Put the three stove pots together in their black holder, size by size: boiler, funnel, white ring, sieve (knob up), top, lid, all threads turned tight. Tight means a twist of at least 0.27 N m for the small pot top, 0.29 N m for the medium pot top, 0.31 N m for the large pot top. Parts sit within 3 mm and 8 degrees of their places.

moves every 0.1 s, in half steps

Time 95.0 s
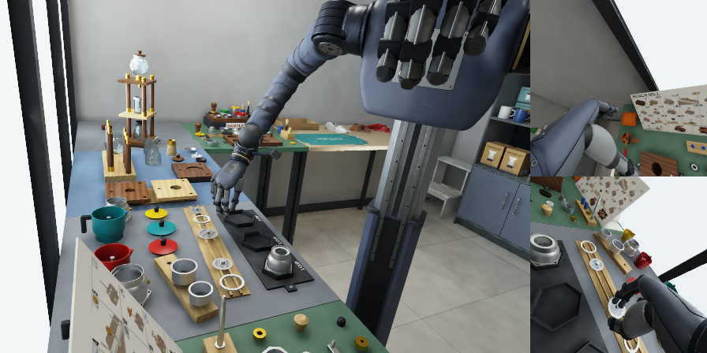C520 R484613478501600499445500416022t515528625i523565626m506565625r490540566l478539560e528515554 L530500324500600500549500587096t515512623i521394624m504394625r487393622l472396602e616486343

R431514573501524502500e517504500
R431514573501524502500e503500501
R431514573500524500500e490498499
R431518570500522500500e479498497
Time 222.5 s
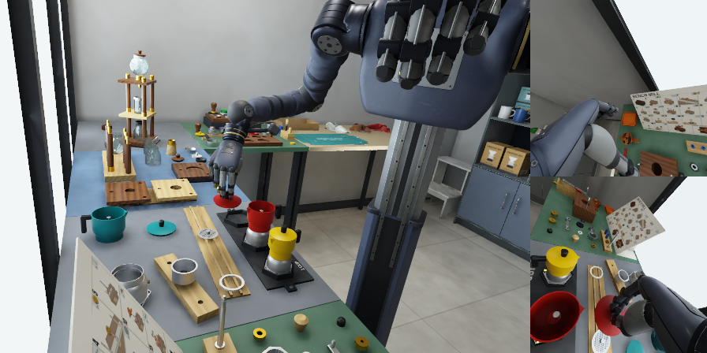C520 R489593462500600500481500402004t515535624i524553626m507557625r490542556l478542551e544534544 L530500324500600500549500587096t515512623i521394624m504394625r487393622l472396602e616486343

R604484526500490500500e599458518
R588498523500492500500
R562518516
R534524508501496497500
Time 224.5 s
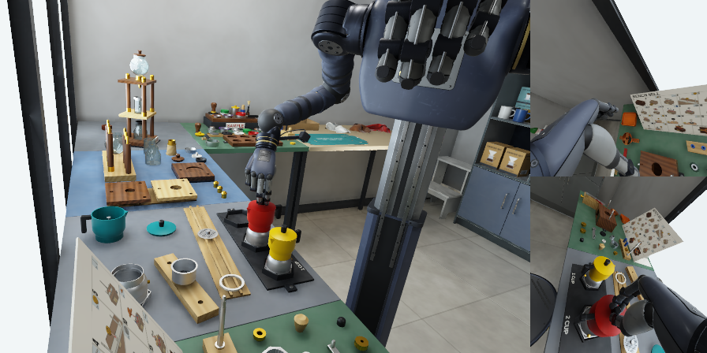C520 R510598467500600500488500401004t515535624i525553626m506557625r490543556l478542551e562527546 L530500324500600500549500587096t515512623i521394624m504394625r487393622l472396602e616486343

hold
R500500500
hold
Rt501511496i498495498m499494497
Rt500503499i499499499m500498499
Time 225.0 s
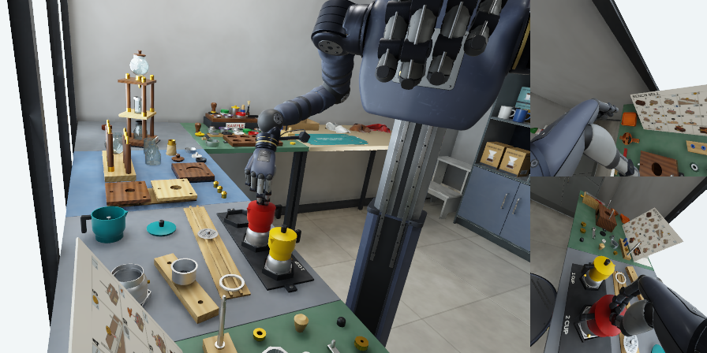C520 R510598467500600500488500401004t515535624i525553626m507557625r490543556l478542551e562527546 L530500324500600500549500587096t515512623i521394624m504394625r487393622l472396602e616486343

Rt500499500i500501500m500501500
Rt500498500i500502500m501502500
Rt500497500i500503500m500503500
Rt500496500i500505500m500504500
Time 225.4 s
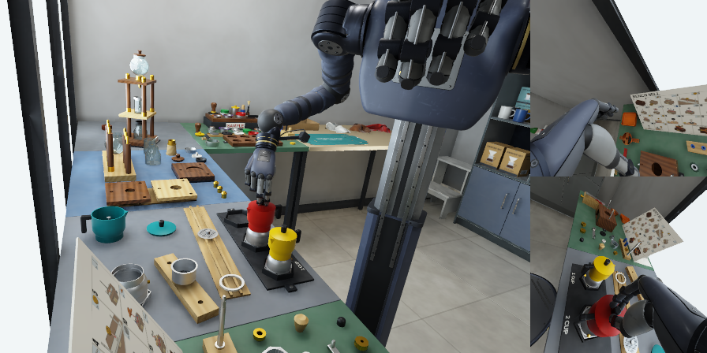C520 R510598467500600500488500401010t515533624i525556626m507559625r490543556l478542551e562527546 L530500324500600500549500587096t515512623i521394624m504394625r487393622l472396602e616486343

Rt500488500i500518500m500514500r500499502l500499501
Rt500481500i500523500m500520500r500498506l501498505
Rt500475500i500527500m500525500r500498504l500498504
Rt500478500i499522500m500521500r500498507l501499506
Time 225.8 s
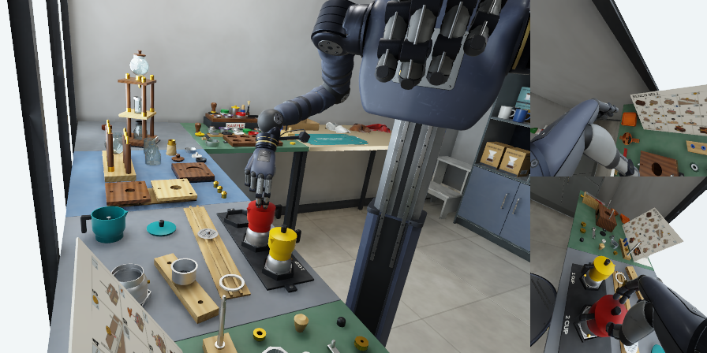C520 R510598467500600500488500401049t515515624i525579626m507579625r490541560l478540555e562527546 L530500324500600500549500587096t515512623i521394624m504394625r487393622l472396602e616486343

Rt500486500l500499504
Rt500494500r500499505l501499504
Rr500500502l500500502
hold
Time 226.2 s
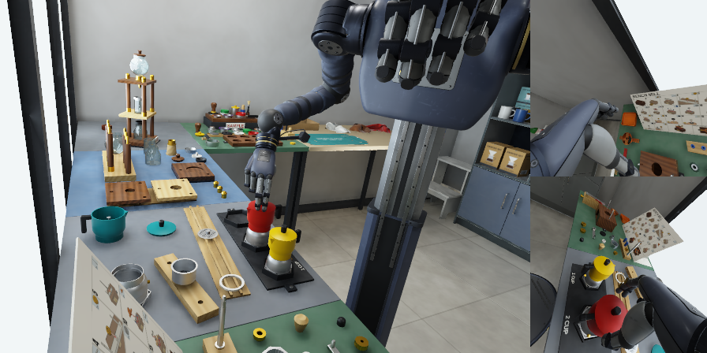C520 R510598467500600500488500401076t515501625i524592626m507592625r490540566l478539559e562527546 L530500324500600500549500587096t515512623i521394624m504394625r487393622l472396602e616486343

hold
R500498500
hold
R500498500
R499492498
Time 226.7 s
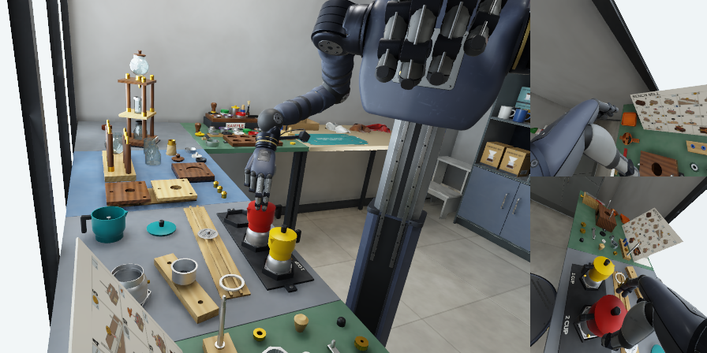C520 R510597467500600500488500401076t515501625i524592626m507592625r490540566l478539559e562527547 L530500324500600500549500587096t515512623i521394624m504394625r487393622l472396602e616486343

R495468496
R486448486
R462454461
R439476438
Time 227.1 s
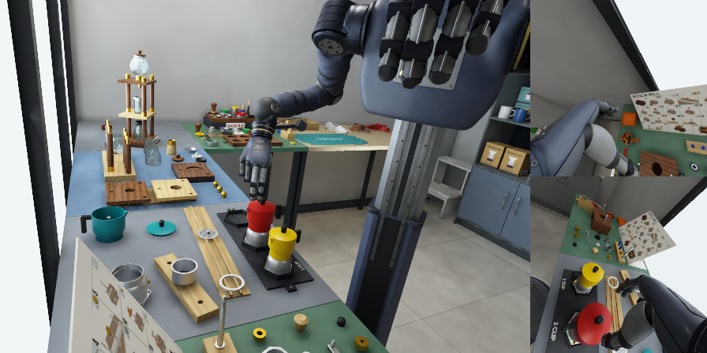C520 R504589461500600500488500401076t515501625i524592626m507592625r490540566l478539559e556529547 L531500324500600500549500587096t515512623i521394624m504394625r487393622l472396602e616486343

R425498428e409578455
R424514426
R424520426
R426522427
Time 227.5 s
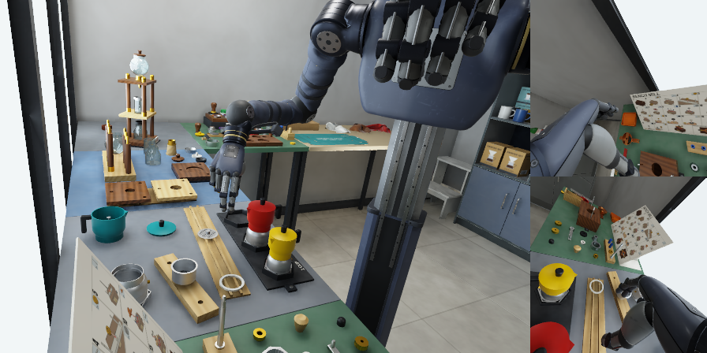C520 R489591447501600500488500401076t515501625i524592626m507592625r490540566l478539559e536544535 L530500324500600500549500587096t515512623i521394624m504394625r487393622l472396602e616486343

R426522427
R426520427e426538427
R426520427498498501500e433532425
R426522427e434524424
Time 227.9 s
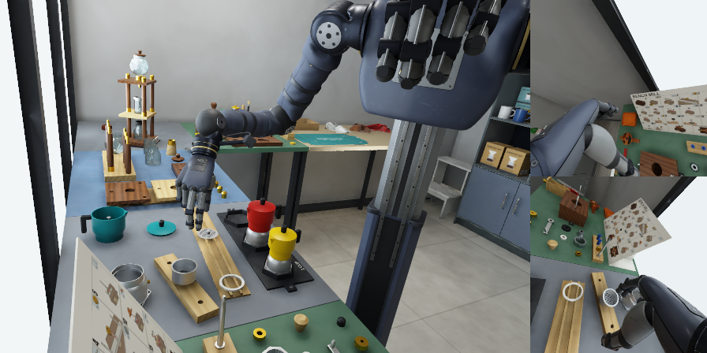C520 R471597429501600500489500401076t515501625i524592626m507592625r490540566l478539559e518552520 L530500324500600500549500587096t515512623i521394624m504394625r487393622l472396602e616486343

R426522427
R426520427
R426520427
R426522427
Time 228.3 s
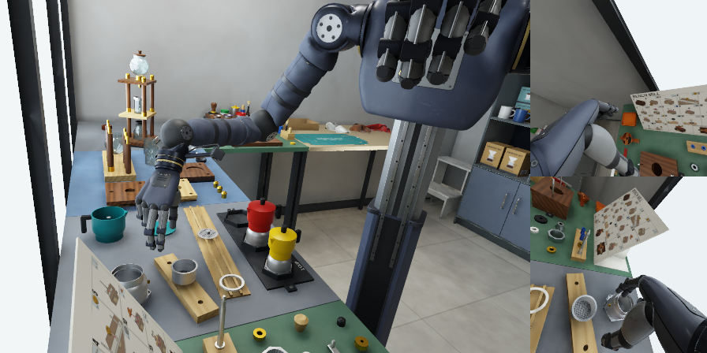C520 R457601415501600500489500401076t515501625i524592626m507592625r490540566l478539559e504554502 L530500324500600500549500587096t515512623i521394624m504394625r487393622l472396602e616486343

R429526430
R435528435
R452532450
R472530468
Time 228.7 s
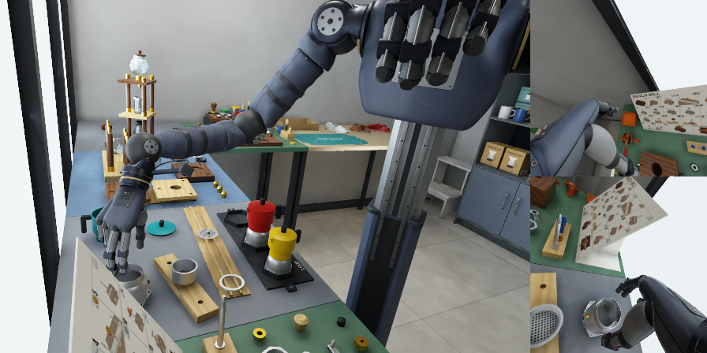C520 R442608400501600500489500401076t515501625i524592626m507592625r490540566l478539559e495553484 L530500324500600500549500587096t515512623i521394624m504394625r487393622l472396602e616486343

R488518486
hold
hold
hold
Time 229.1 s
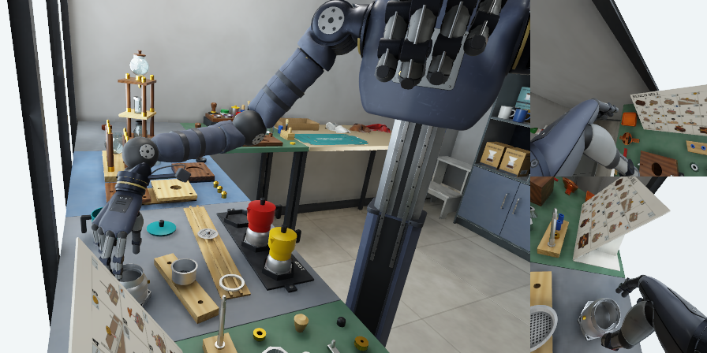C520 R441609400500600500489500401076t515501625i524592626m507592625r490540566l478539559e495553481 L530500324500600500549500587096t515512623i521394624m504394625r487393622l472396602e616486343

R503518501
R504534499
R504534499
R503526501
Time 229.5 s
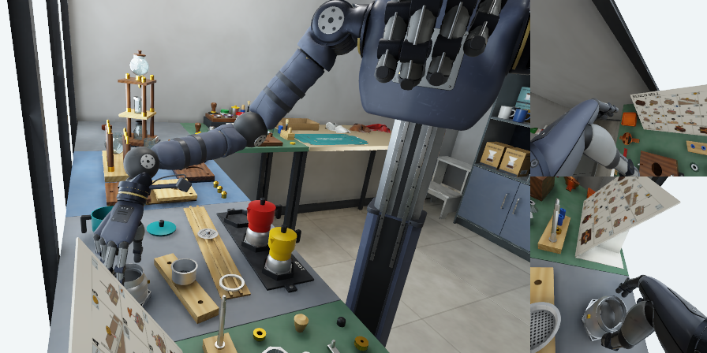C520 R442615399500600500489500401076t515501625i524592626m507592625r490540566l478539559e496553479 L530500324500600500549500587096t515512623i521394624m504394625r487393622l472396602e616486343

R501516502
hold
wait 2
Rt500508500i500494500m500492500
Rt500511500i500490500m500488500
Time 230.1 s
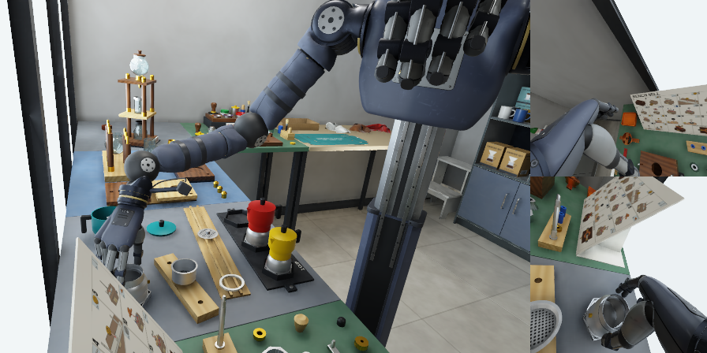C520 R442617400500600500489500401073t515502625i524591626m507591625r490540566l478539559e496554479 L530500324500600500549500587096t515512623i521394624m504394625r487393622l472396602e616486343

Rt500511500i500490500m500488500
Rt500510500i500490500m500495500
Rt500503500i500501500m500498500
Rt501514499i499498500m499494499r500500498l501500498
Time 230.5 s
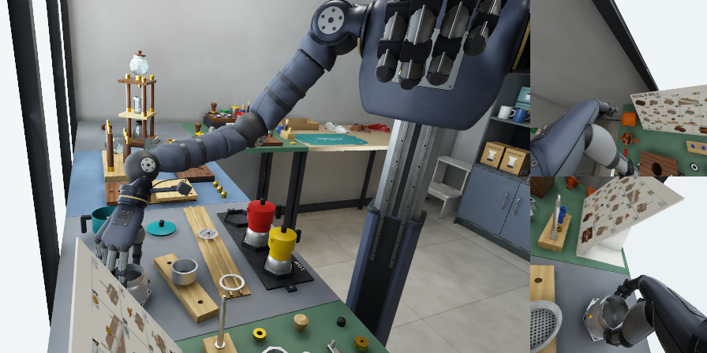C520 R442617400500600500489500401059t515509625i524582626m507583626r490540566l478539559e496554479 L530500324500600500549500587096t515512623i521394624m504394625r487393622l472396602e616486343

Rt502524497i499493499m499489497r500500497
Rt501526496i499490499m499487497l501500497
R500482500t501526495i499487498m500484496r500500497
R500450500t501526495i499487498r500500497l501500498
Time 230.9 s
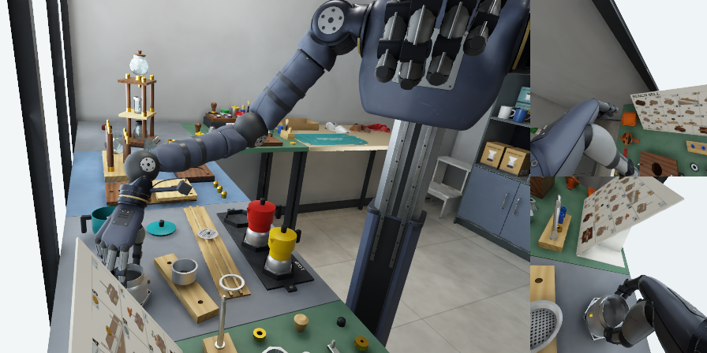C520 R442616400500600500489500401056t516511624i524583626m506583625r490540563l479539557e496553479 L530500324500600500549500587096t515512623i521394624m504394625r487393622l472396602e616486343

R503422508l500500498e496496527
R513406523i499488499r500500497l500500498
R526418545
R536444572t500527496r500501497l500501498
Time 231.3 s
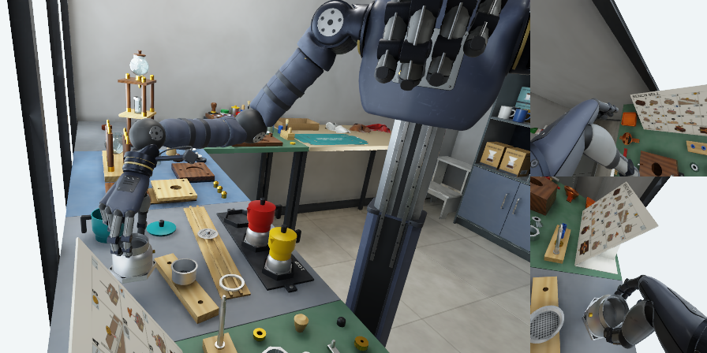C520 R444598404500600500489500401056t515511624i524582625m506583625r490540559l479539554e496552489 L530500324500600500549500587096t515512623i521394624m504394625r487393622l472396602e616486343

R545476588
R549496595
R552508595r499501498l500501498e557498589
R551512594
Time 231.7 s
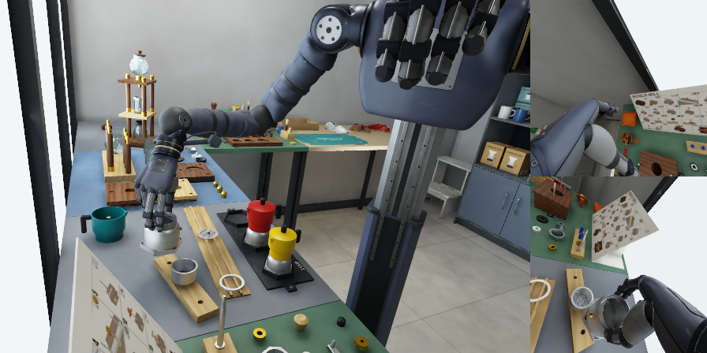C520 R455596424500600499489499401056t514511624i524582625m506583625r490541557l479541552e505552510 L530500324500600500549500587096t515512623i521394624m504394625r487393622l472396602e616486343

R551514594
R549512595t502527495r500502499l500501499
R549512595
R549512595
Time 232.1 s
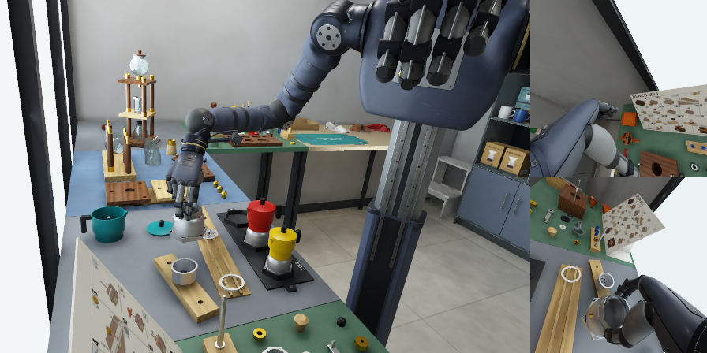C520 R464598442500600499489499401056t514511624i524582625m506583625r490542556l478542551e520548527 L530500324500600500549500587096t515512623i521394624m504394625r487393622l472396602e616486343

R550514596e578472558
R552512595
R551512594
R549512595
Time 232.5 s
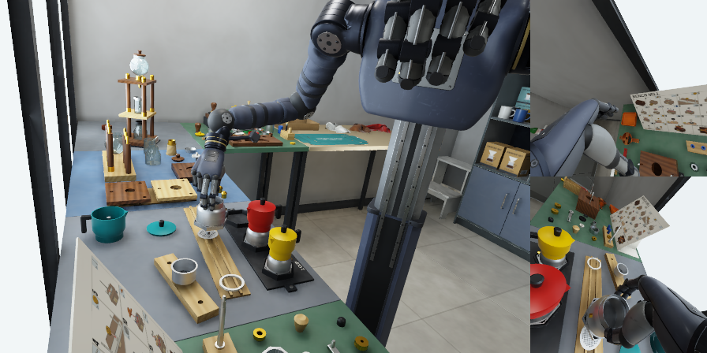C520 R477601466500600499489499401056t514511624i524582625m506583625r490543555l478542551e537540539 L530500324500600500549500587096t515512623i521394624m504394625r487393622l472396602e616486343

R549512595
R549512595e583472516
R551516594e588484499
R550518589e575480500
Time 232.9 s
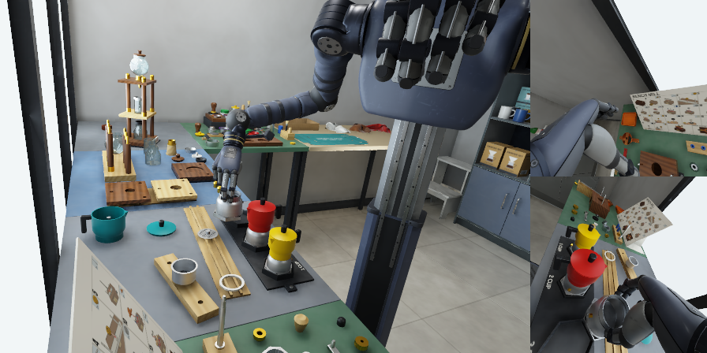C520 R487604487500600499488499401056t514511624i524582625m506583625r490543555l478542551e555533544 L530500324500600500549500587096t515512623i521394624m504394625r487393622l472396602e616485343

R541522576
R528528556
R515524533
R506512513
